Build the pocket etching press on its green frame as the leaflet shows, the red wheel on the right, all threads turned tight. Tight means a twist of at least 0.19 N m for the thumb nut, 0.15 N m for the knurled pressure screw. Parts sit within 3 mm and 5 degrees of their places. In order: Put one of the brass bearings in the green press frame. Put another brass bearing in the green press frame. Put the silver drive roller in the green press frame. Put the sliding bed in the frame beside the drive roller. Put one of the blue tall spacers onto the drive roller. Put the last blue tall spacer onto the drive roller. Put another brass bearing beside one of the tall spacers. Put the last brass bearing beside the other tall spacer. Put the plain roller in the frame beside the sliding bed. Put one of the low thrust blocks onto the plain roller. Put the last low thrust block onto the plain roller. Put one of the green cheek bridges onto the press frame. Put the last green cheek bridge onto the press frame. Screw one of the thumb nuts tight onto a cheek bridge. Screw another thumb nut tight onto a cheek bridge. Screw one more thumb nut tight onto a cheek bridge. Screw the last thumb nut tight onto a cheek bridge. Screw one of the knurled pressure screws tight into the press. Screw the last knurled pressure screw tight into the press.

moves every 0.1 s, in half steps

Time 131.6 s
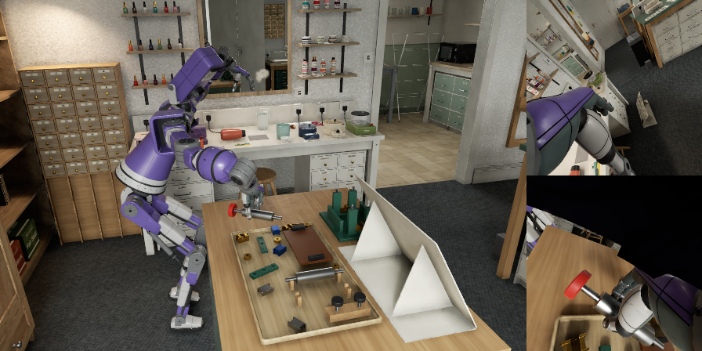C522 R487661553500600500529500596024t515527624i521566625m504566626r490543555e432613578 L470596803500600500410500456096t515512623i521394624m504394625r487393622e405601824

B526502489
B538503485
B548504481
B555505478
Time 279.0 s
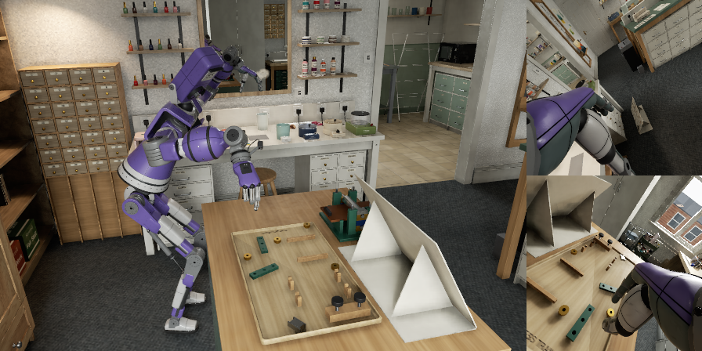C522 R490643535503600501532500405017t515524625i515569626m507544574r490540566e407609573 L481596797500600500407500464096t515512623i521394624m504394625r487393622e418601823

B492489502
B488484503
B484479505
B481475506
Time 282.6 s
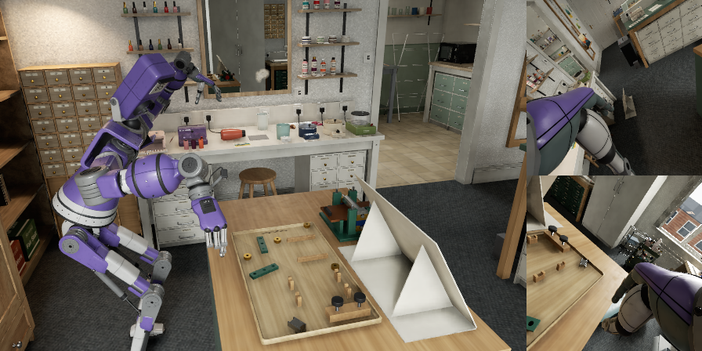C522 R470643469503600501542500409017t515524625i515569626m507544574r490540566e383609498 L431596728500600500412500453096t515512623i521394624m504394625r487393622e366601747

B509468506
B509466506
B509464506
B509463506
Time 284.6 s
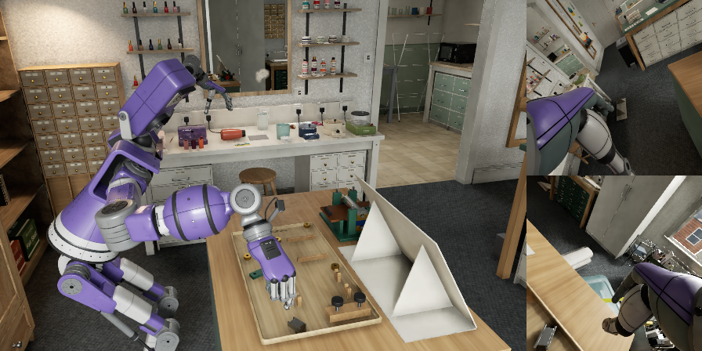C522 R508643420503600501549500413017t515524625i515569626m507544574r490540566e419609443 L449596675500600500415500447096t515512623i521394624m504394625r487393622e382601690

hold
hold
hold
hold
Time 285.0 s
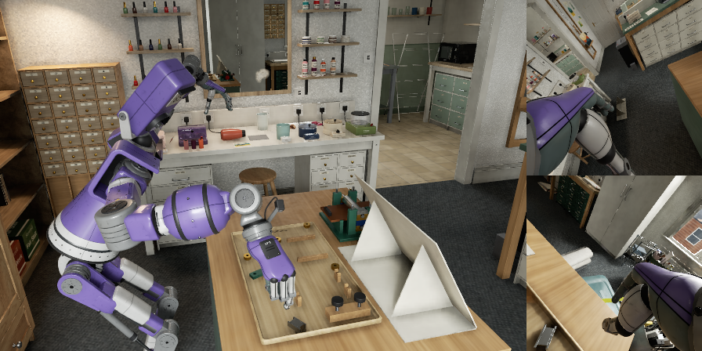C522 R507643420503600501549500413017t515524625i515569626m507544574r490540566e419609443 L449596676500600500415500447096t515512623i521394624m504394625r487393622e382601690

R503506505500512500500t500499500i500501500
R505514513500524500500
R509522523500536502500
R509528527500546502500
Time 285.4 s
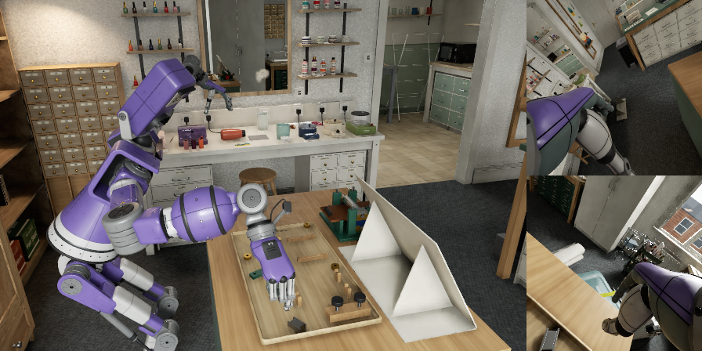C522 R508645423503600501534500406019t515523625i515570626m507544574r490540566e424613444 L449596676500600500415500447096t515512623i521394624m504394625r487393622e382601690

R510530529500550502500
R510532529498552502500
R512532530498552502500
R512532530500552502500
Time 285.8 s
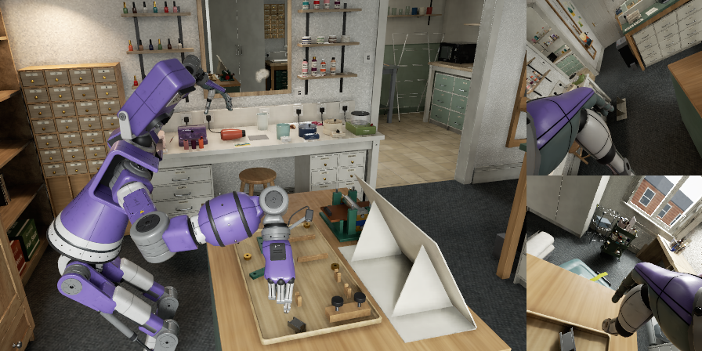C522 R511652429503600500496500400019t515523625i515570626m507544574r490540566e437622450 L449596676500600500415500447096t515512623i521394624m504394625r487393622e382601690

R510530529500548502500e552512534
R509528525501542504500e538480525
R509528523500542502500e542466524
R509530527500548502500e545462532
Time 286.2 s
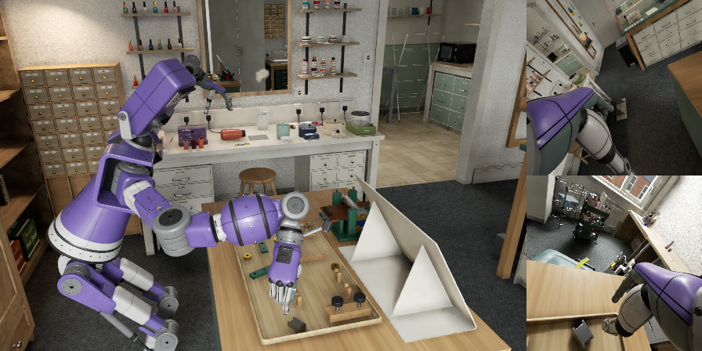C522 R513658434501600500463500407019t515523625i515570626m507544574r490540566e447620457 L449596676500600500415500447096t515512623i521394624m504394625r487393622e382601690

R509532527500550502500e549470539
R509530525500548502500e546482544
R509526523500542502500e542492545
R506518517500530500500e531496532
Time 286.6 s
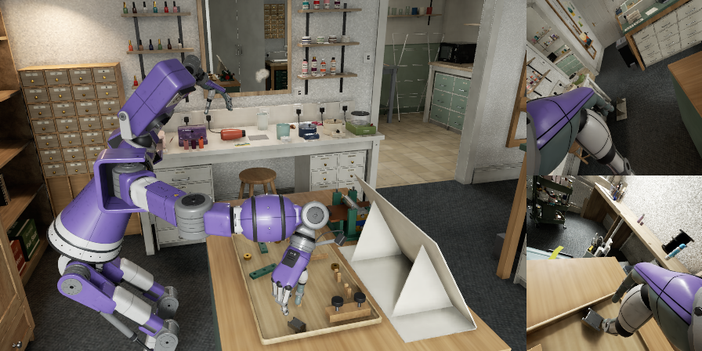C522 R515664439500600500435500424019t515523625i515570626m507544574r490540566e457616466 L449596676500600500415500447096t515512623i521394624m504394625r487393622e382601690

R504512509500518500500
hold
R500502502
R500500500500500500500
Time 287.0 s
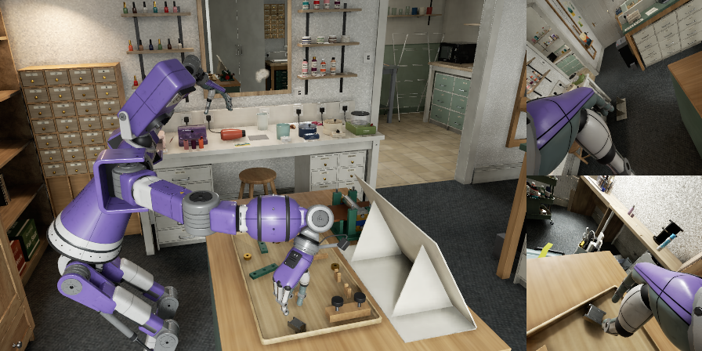C522 R515666441500600500426500432019t515523625i515570626m507544574r490540566e460616469 L449596676500600500415500447096t515512623i521394624m504394625r487393622e382601690

hold
R500500500
R498508500500498500500
R498524500500492500500
R500534500500490500500
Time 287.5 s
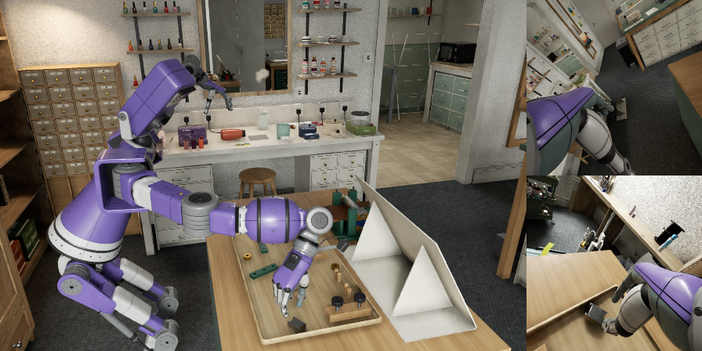C522 R515669441500600500428500430019t515523625i515570626m507544574r490540566e459617468 L449596676500600500415500447096t515512623i521394624m504394625r487393622e382601690

R500536500
R500534500
R500532500
R500524500
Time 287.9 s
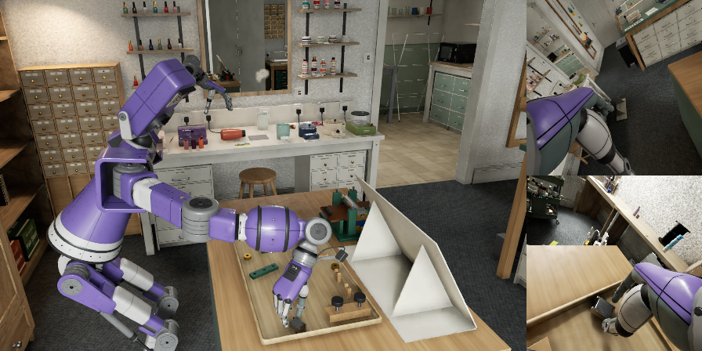C522 R515676441500600500430500429019t515523625i515570626m507544574r490540566e459620468 L449596676500600500415500447096t515512623i521394624m504394625r487393622e382601690

R500510502
hold
hold
hold
Rt500507500i500494500
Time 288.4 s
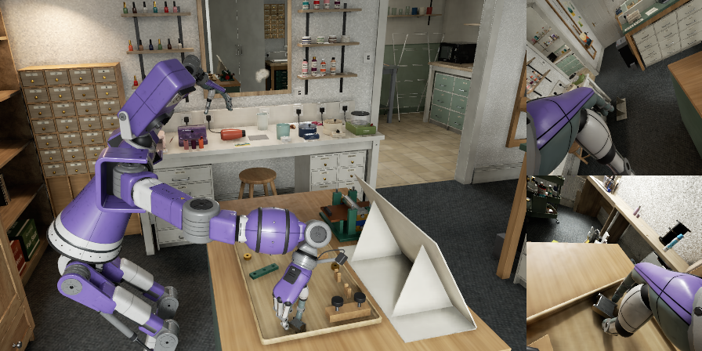C522 R515677441500600500430500429019t515524625i515570626m507544574r490540566e459621468 L449596676500600500415500447096t515512623i521394624m504394625r487393622e382601690

hold
R500502500t500506500i500494500
Rt500501500i500496500
Rt501515495i502484495m500500499r500500499
Rt504531487i506469487m500500497r500500497
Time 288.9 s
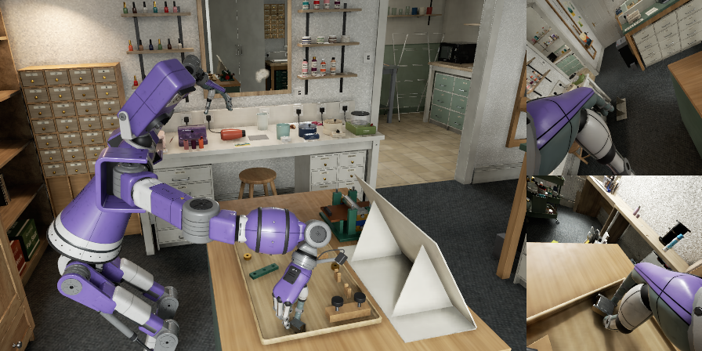C522 R515677441500600500430500429012t515528625i515566626m507544574r490540566e459621468 L449596676500600500415500447096t515512623i521394624m504394625r487393622e382601690

Rt506543477i509459476
Ri509460477m500500497r500500497
Ri509459476m500500497r500500497
Rt505541479i509459477m500500497
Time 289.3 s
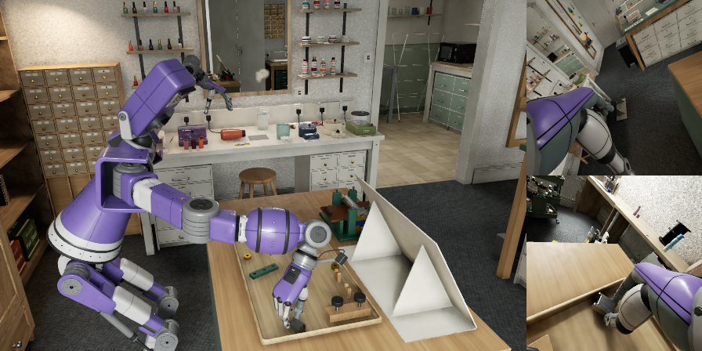C522 R515677441500600500430500429008t515532624i515565625m507544570r490540561e459621468 L449596676500600500415500447096t515512623i521394624m504394625r487393622e382601690

Rt505540479m500500497r500501497
hold
Rm500500497r500501497
R500492500
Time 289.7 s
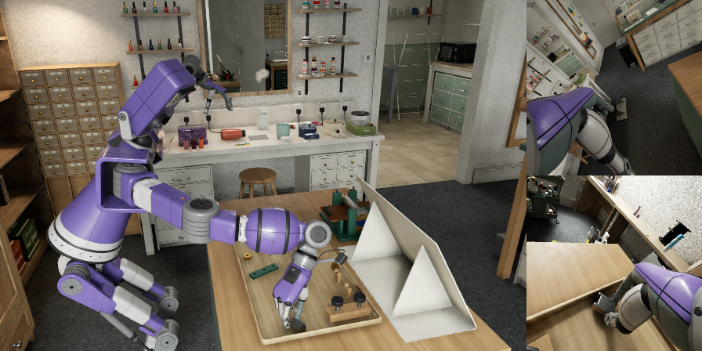C522 R515677441500600500430500429008t515532624i515565625m507544566r490541558e459621468 L449596676500600500415500447096t515512623i521394624m504394625r487393622e382601690

R500472498m500500497r500501498
R491458506i509457476
R472452524e471466465
R455462540m500501499r500501499e456452456
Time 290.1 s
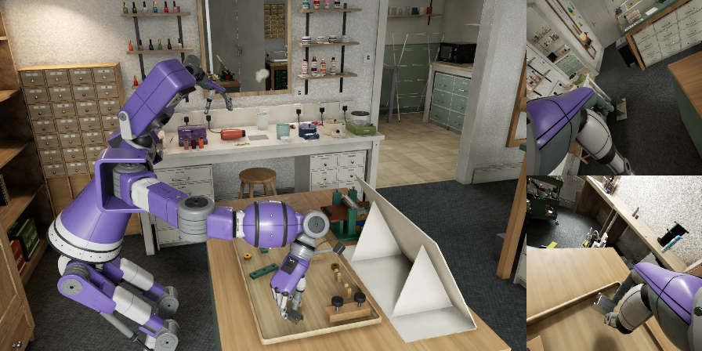C522 R513670444501600500430500429008t515532624i515565625m507544564r490542556e456617464 L449596676500600500415500447096t515512623i521394624m504394625r487393622e382601690

R440484549e454458456
R440500547502500502500e456474462
R452506536e471488475
R472504522e487494488
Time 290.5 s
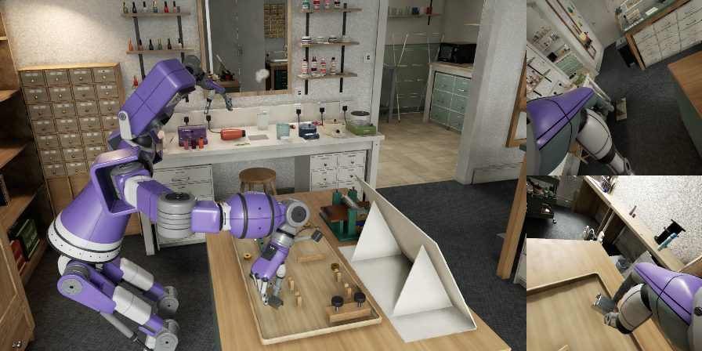C522 R501668453501600500430500428008t515532624i515565625m507545563r490543555e447611456 L449596676500600500415500447096t515512623i521394624m504394625r487393622e382601690

hold
hold
hold
hold
